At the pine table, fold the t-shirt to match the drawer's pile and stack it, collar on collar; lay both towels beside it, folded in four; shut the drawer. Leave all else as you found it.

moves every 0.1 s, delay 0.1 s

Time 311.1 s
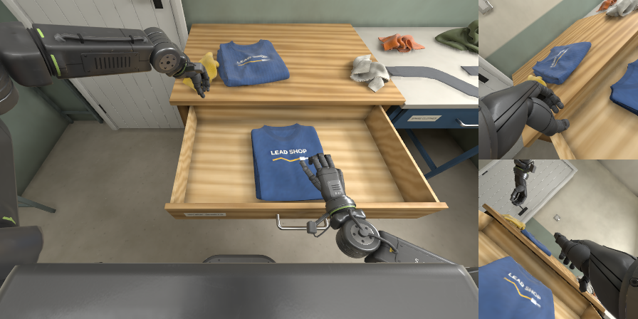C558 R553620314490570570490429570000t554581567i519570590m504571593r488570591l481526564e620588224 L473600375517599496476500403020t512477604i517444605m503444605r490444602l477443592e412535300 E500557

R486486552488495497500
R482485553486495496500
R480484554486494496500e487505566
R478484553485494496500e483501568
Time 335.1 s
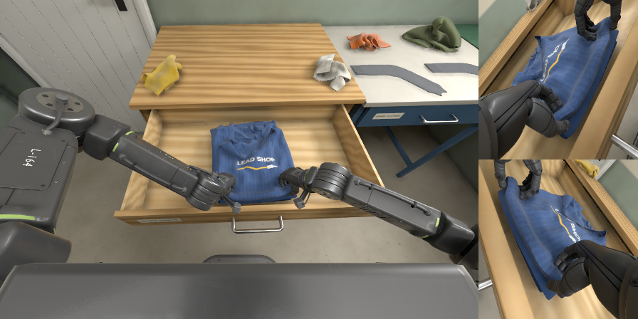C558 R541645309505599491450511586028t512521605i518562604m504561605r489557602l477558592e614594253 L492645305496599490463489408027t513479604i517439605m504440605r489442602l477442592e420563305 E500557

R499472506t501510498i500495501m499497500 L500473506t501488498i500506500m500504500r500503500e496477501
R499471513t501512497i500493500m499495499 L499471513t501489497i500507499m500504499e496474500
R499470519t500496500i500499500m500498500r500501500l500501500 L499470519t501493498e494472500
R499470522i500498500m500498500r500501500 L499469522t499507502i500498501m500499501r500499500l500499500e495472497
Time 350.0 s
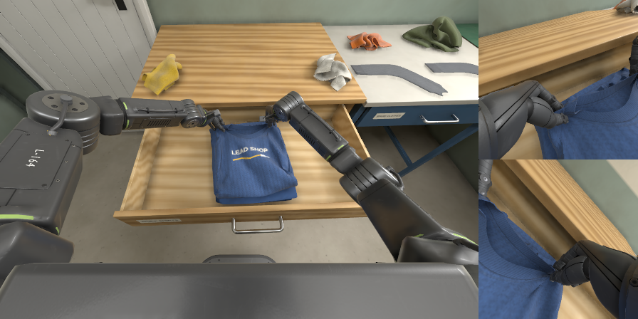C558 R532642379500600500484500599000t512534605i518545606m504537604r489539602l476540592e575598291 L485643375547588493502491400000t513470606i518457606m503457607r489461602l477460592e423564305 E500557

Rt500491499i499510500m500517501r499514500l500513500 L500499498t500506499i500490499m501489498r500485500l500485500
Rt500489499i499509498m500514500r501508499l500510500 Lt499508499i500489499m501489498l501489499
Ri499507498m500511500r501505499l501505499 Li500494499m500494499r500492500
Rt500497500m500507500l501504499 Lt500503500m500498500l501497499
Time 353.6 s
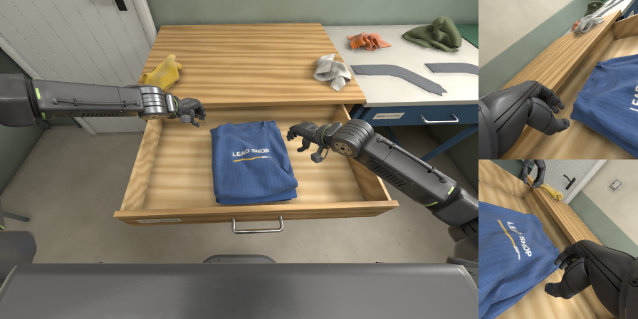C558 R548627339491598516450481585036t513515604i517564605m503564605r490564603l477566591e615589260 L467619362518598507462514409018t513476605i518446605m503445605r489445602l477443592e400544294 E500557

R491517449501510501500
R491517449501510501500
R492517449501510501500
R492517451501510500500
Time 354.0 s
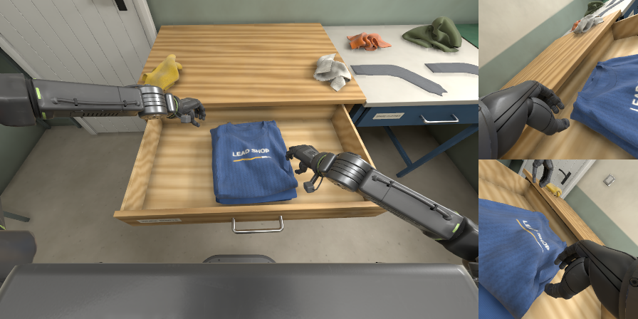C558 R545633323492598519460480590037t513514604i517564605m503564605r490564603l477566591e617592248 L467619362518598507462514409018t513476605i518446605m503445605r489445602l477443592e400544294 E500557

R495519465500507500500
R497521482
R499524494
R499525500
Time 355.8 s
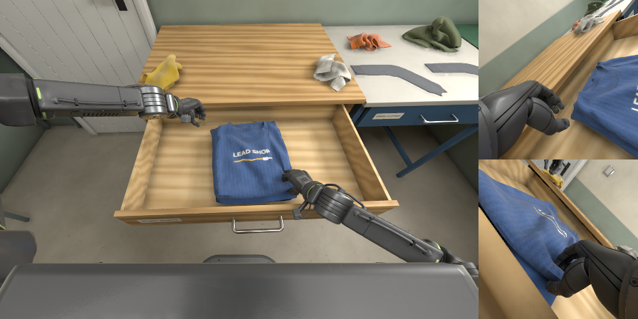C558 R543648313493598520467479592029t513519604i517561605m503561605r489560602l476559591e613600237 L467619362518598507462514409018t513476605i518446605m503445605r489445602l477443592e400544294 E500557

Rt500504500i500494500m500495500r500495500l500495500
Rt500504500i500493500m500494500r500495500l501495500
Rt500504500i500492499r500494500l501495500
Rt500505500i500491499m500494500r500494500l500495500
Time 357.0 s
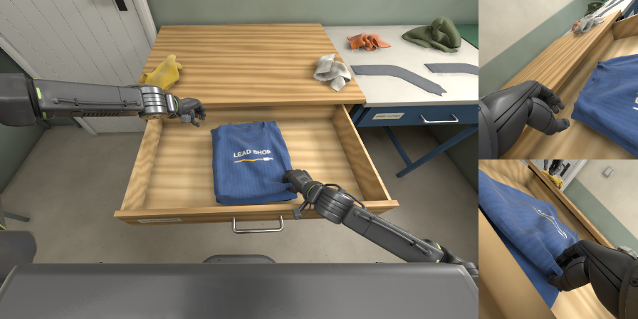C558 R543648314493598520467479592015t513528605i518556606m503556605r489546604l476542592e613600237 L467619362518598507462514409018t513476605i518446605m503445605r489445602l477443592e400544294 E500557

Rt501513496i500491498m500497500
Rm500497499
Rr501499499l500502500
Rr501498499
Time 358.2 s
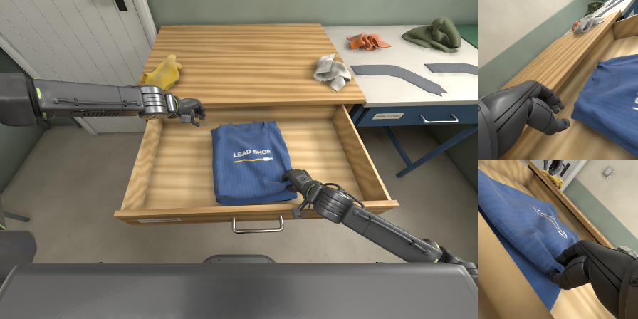C558 R543648314493598520467479592009t515533604i518555606m503554604r490550602l477551592e613600237 L467619362518598507462514409018t513476605i518446605m503445605r489445602l477443592e400544294 E500557

hold
R500503501i499493498
hold
R500503501
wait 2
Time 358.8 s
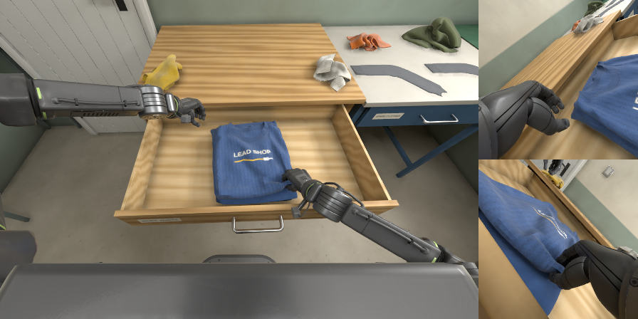C558 R543648315493598520467479592008t515533604i517553605m503553604r490550602l477550592e612601238 L467619362518598507462514409018t513476605i518446605m503445605r489445602l477443592e400544294 E500557

hold
R501500497495500498500
R501497494491499496500
R500494491487497495500e505491519
R500493489486497495500e505490520
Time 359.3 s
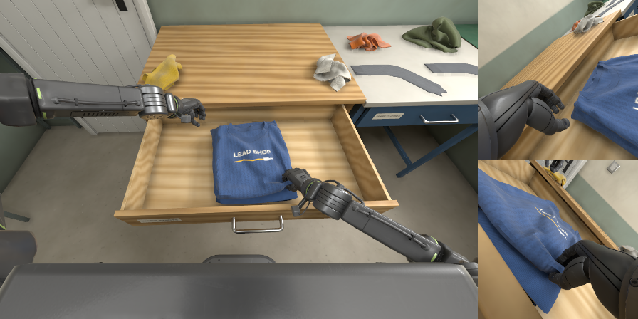C558 R543647314495599514466485593008t515533604i517554605m503554604r490550602l477550592e613600239 L467619362518598507462514409018t513476605i518446605m503445605r489445602l477443592e400544294 E500557

R500495489488497495500
R500498491490497496500
R499501493492497497500
R499503494493498497500
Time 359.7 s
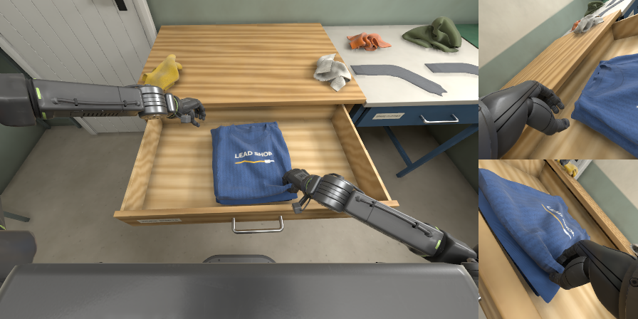C558 R543646310500600501463499593007t514534604i517554605m503554604r490549602l477550592e614598244 L467619362518598507462514409018t513476605i518446605m503445605r489445602l477443592e400544294 E500557

R499504494493498497500
R499504494493498498500
hold
R500503496497499499500
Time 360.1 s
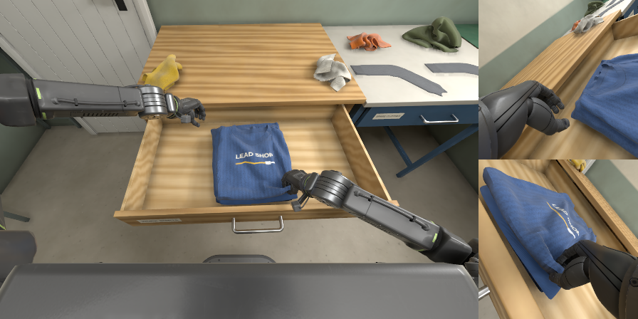C558 R543647309503600494461506592008t514534604i517554605m503553604r490549602l477550592e613598247 L467619362518598507462514409018t513476605i518446605m503445605r489445602l477443592e400544294 E500557

hold
hold
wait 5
R500503499t499507497r499500500l500501500
R500503501t499499499i501497499m500503501r500504500l500505500
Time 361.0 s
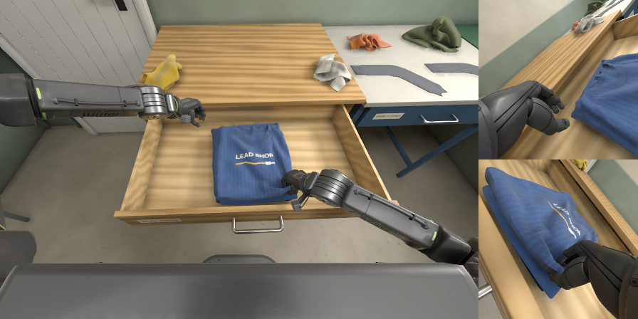C558 R543647308503600493460508591008t514534604i517554605m503553604r490549602l477550592e613598247 L467619362518598507462514409018t513476605i518446605m503445605r489445602l477443592e400544294 E500557

R500503502t499489501i501504500m500506501r500509500l500508500
R500503503t499485501i501507500m500508501r500511500l500508500
R499503504t499486500i500509500m500508501r500510500l500508500
R499502505t499490500i500510501m500508502r500507500l500506500
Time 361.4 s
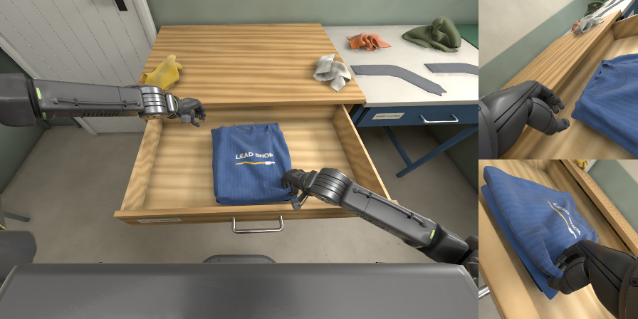C558 R542647309503600492460508591021t513522605i518555604m503556604r489558602l477558592e613598248 L467619362518598507462514409018t513476605i518446605m503445605r489445602l477443592e400544294 E500557

R499502505t500496500i500510501m500508502
R499500505t500499500i500510502m500508502
R500491504t500501500m500508502
R501481503i501509501r500501501
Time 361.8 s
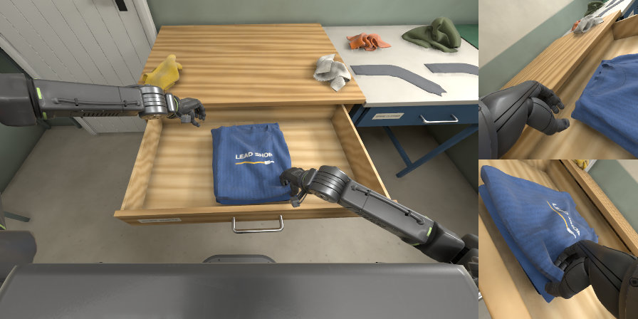C558 R542647311503600492460508591032t513516604i517560605m503560604r489563602l477563592e612599249 L467619362518598507462514409018t513476605i518446605m503445605r489445602l477443592e400544294 E500557

R501472502i501506501m501505502r500499500
R501468504i500501500m500500501
R501472515502500501500t500502500m500499500r500498500l500499500
R501479529503499502500t500506499i499496499m500497498r500497500
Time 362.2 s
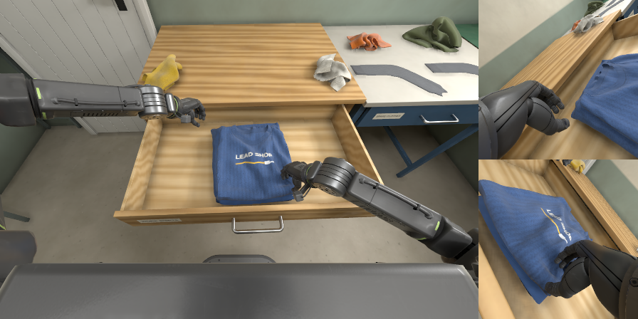C558 R542639312503600492460508591037t513517604i518567606m504566607r489563602l477563592e613597251 L467619362518598507462514409018t513476605i518446605m503445605r489445602l477443592e400544294 E500557

R501484540505499502500t500501500i500497500m500496499r500499500l500501500
R501486545506499502500t500501500i500499500m500498499l500501500
R501487546506499503500t500504500i500498500m500497500r500501500
R501487545507499503500t500498500i500497500m500499500
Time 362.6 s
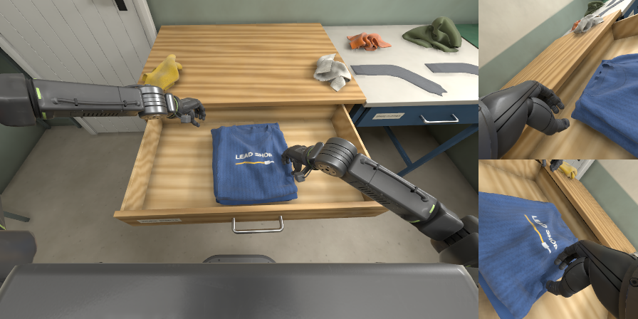C558 R543633325501600497459503591031t513519604i518564606m504562605r489561602l477564592e611597257 L467619362518598507462513409018t513476605i518446605m503445605r489445602l477443592e400544294 E500557

R500487545507499503500
R500487545507499503500
R500487546506499503500
R501488546506499503500
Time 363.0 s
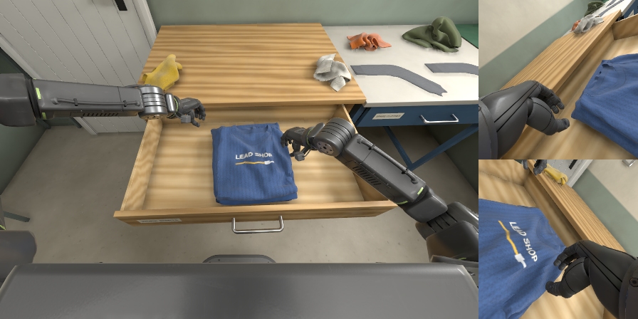C558 R543629340498600504458495591031t513518604i518561606m504561605r489562602l477564592e607597264 L467619362518598507462514409018t513476605i518446605m503445605r489445602l477443592e400544294 E500557

R501488545507499503500
R501488545507499502500
R500487545507499502500
R501488543506499502500
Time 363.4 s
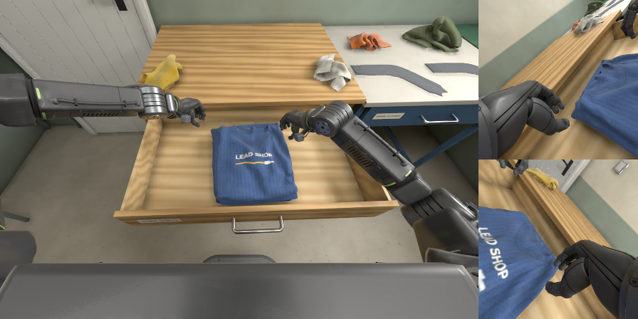C558 R543625356494599511457488589031t513517604i518561606m504561605r489562602l477564592e602597271 L467619362518598507462514409018t513476605i518446605m503445605r489445602l477443592e400544294 E500557

R501491530505499502500
R500495516
hold
hold
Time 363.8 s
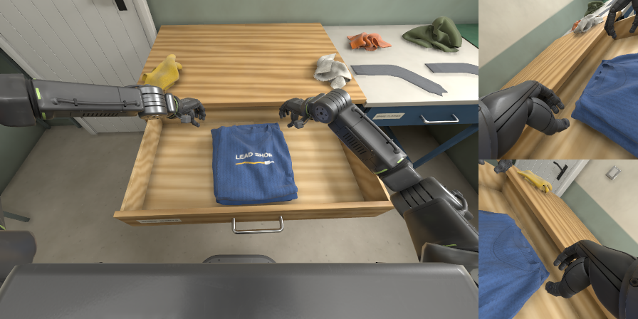C558 R543623366492599515456483588031t513517604i518561606m504561605r489562602l477564592e598596277 L467619362518598507462514409018t513476605i518446605m503445605r489445602l477443592e400544293 E500557

hold
hold
R505489488502501501500t500498500i500502500m500502500r500502500l500502500 L513488494504502500500t500505500i500494500m500494500r500494500l500494500
R510477476503503502500 L525475489507505501500t500508500i500491500m500491500r500491500l500491500
R514468467505504502500 L536465485510507501500e502494501
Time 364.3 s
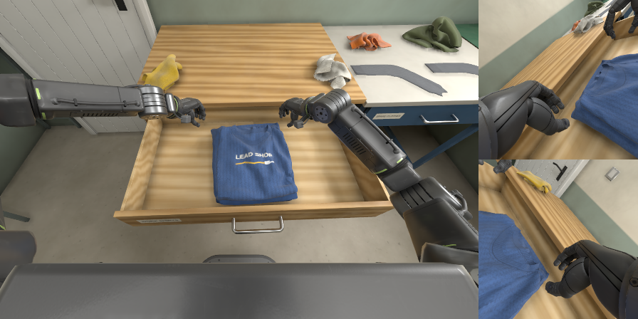C558 R544622365492598516456482588032t512517604i518562606m504562605r489562602l477564592e599596276 L468618361518598507461514409020t513477605i518445605m503444605r489444602l477442592e400544293 E500557

R516465463505504502500 L539462484511508501500m500496500r500496500e505492503
R516465463506504502500 L540462483511508500500l500499500e508492505
R516466463505504502500 L540462484511508500500
R515466463505504503500 L540462484511508500500
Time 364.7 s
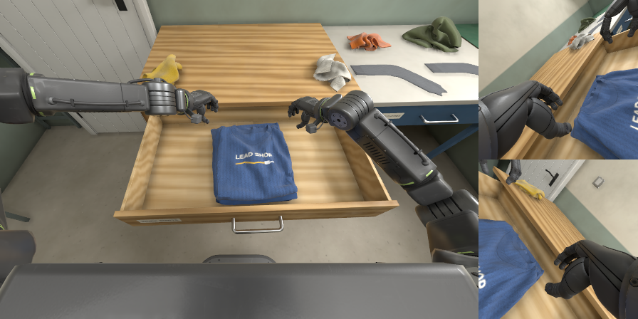C558 R548611355491597522461476589035t512516604i518563606m504563605r489563602l477565592e608593268 L480607357518597517454524415034t513484605i518437605m503437605r489436602l477435592e400542294 E500557

R515465463505503503500 L537464484511508501500
R516465463505503502500e529471470 L526474488508506500500
R515466465505503502500e527468471
R510476474e519475479 L505494497
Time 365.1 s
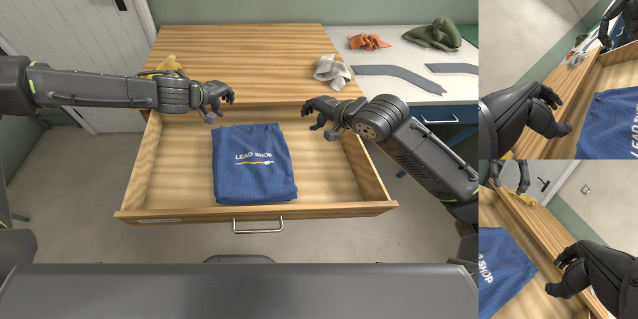C558 R553600343489595529466469589035t512516604i518563606m504563605r489563602l477565592e617586258 L492596353519594527447533422035t513484605i518437605m503437605r489436602l477435592e403539296 E500557

R504486485502501501500e510486489
Re503495496
hold
hold
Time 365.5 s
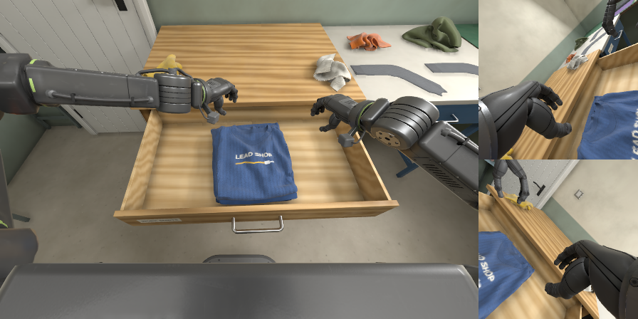C558 R556594337488594532468466588035t512516604i518563606m504563605r489563602l477565592e622580253 L493594352520594528446535423035t513484605i518437605m503437605r489436602l477435592e404539296 E500557

hold
B502498500
B506493500
B512485501
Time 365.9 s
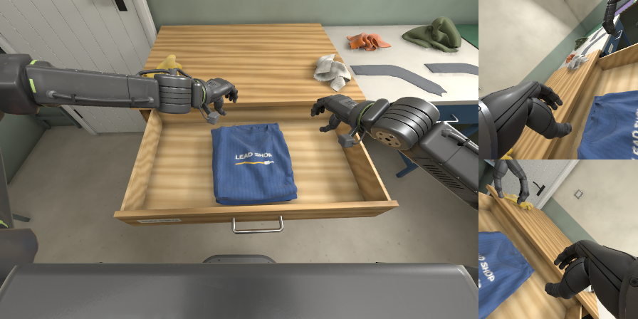C558 R556594337488594532468466588035t512516604i518563606m504563605r489563602l477565592e622580253 L493594352520594528446535423035t513484605i518437605m503437605r489436602l477435592e404539296 E500557

B519478501
B525471502
B530464502
B534458502
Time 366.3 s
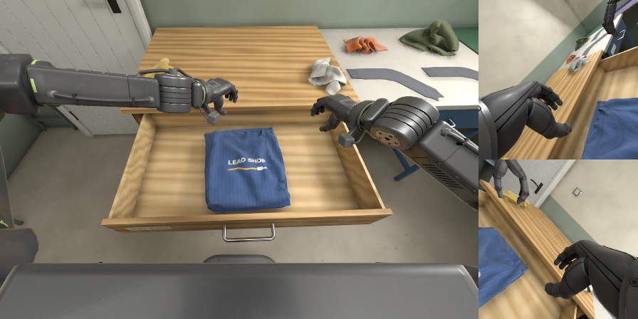C558 R556594338488594532468466588035t512516604i518563606m504563605r489563602l477565592e622580253 L493594353520594528446535423035t513484605i518437605m503437605r489436602l477435592e405540297 E500557

B538455502
B541452503
B542449503
B543448503
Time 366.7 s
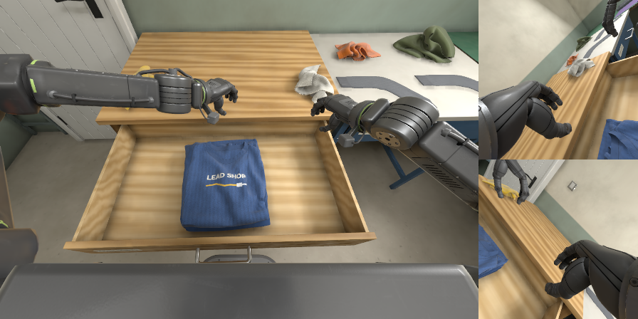C558 R556594337488594532468466588035t512516604i518563606m504563605r489563602l477565592e622580253 L493594352520594528446535423035t513484605i518437605m503437605r489436602l477435592e404539297 E500557

B543449503
B541451503
B539453502
B536457502
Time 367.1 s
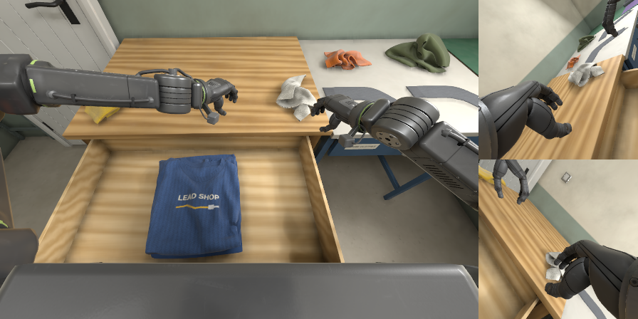C558 R556594337488594532468466588035t512516604i518563606m504563605r489563602l477565592e622580252 L493594352520594528446534423035t513484605i518437605m503437605r489436602l477435592e403539296 E500557

B532462502
B527468502
L497499498500500500500 B522474502
B515481501
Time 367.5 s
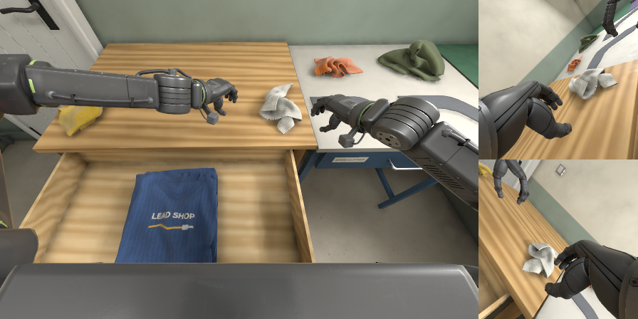C558 R555594337488594532468466588035t512516604i518563606m504563605r489563602l477565592e621580252 L493594352520594528446534423035t513484605i518437605m503437605r489436602l477435592e403539295 E500557

B509489500
hold
L498499498
hold
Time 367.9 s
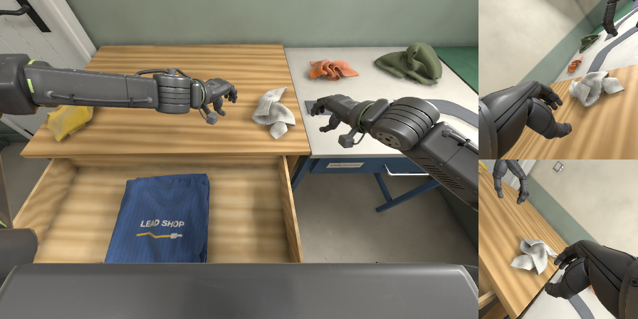C558 R555594337488594532468466588035t512516604i518563606m504563605r489563602l477565592e621580252 L493594352520594528446534423035t513484605i518437605m503437605r489436602l477435592e403539295 E500557

hold
hold
L509505500505496498500t500499500r500502500l500502500
L517508500510493496500t500494499i500502500m500501500
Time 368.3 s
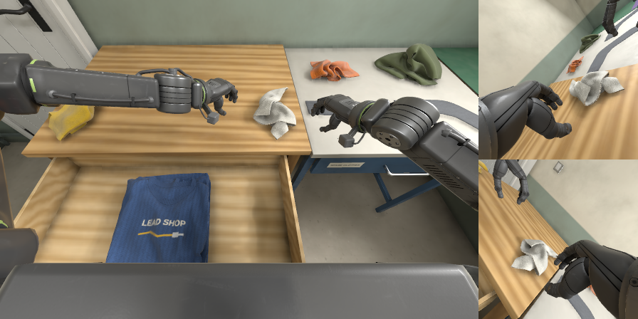C558 R556594337488594532468466588035t512516604i518563606m504563605r489563602l477565592e622580252 L493594352520594528446534423035t513484605i518437605m503437605r489436602l477435592e404539296 E500557

L524511501514490494500t500499500m500502500
R499499499 L527511502515489492500t500496500m500501500
L528512501516489492500t500502500m500501500
L528512501516489492500e530539514
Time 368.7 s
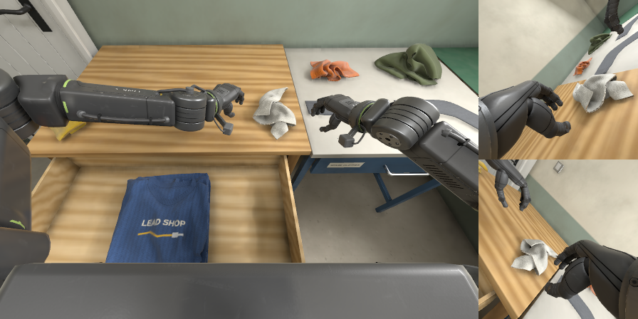C558 R556594337488594532468466588035t512516604i518563606m504563605r489563602l477565592e622580252 L500597353521589541455546424030t513481604i518439605m503438605r489438602l477436592e408550300 E500557

L528513501516489492500t500502500
L528512502516489492500
L528513502516489492500
L526515503515489493500
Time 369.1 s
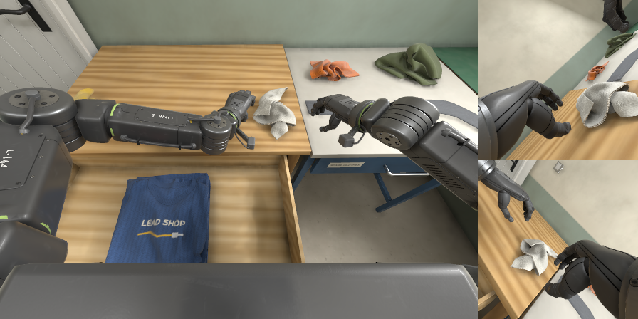C558 R556594337488594532468466588035t512516604i518563606m504563605r489563602l477565592e622580253 L509601355522578559469563428031t513483604i518439605m503439605r489438602l477436592e419563304 E500557

L523517504514490494500
L521519505513492495500e533540496
L518521506512493496500e529543491
L515521507511494497500e526542488
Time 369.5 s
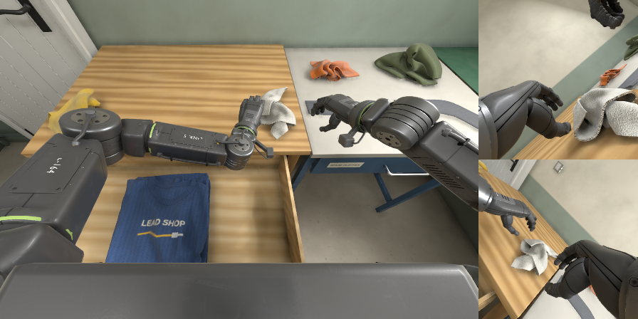C558 R556594337488594532468466588035t512516604i518563606m504563605r489563602l477565592e622580253 L517606357520566573482575437031t513483604i518439605m503439605r489438602l477436592e431575305 E500557

L509515505508496498500e519529490
L504508502
hold
hold
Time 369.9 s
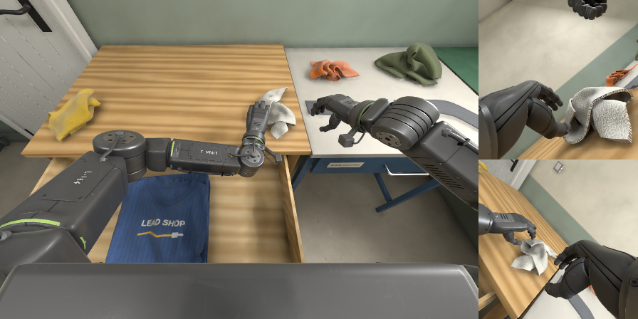C558 R556594337488594532468466588035t512516604i518563606m504563605r489563602l477565592e622580252 L521612359517558580487582444031t513483604i518439605m503439605r489438602l477436592e437586302 E500557

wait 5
L498499499
hold
hold
hold
